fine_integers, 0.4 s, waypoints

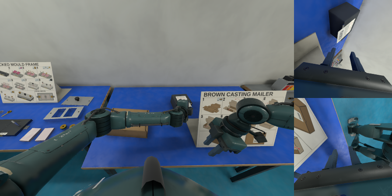R 299 -244 132, -10 21 -97, -99 4 11, 35. L 537 -218 135, 75 -54 -38, 49 7 87, 46. Base. Head 2 40. Camera 114 4 545, 76 3 -64, 4 -100 0
29921,-24398,13218,-20983,22106,3385,3519,53701,-21767,13501,15795,11914,3907,4609,0,0,0,424,7007

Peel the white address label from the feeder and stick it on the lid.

29944,-24426,13184,-20988,22106,3387,3518,54119,-21785,12365,15801,11914,3904,2609,0,0,0,432,7009
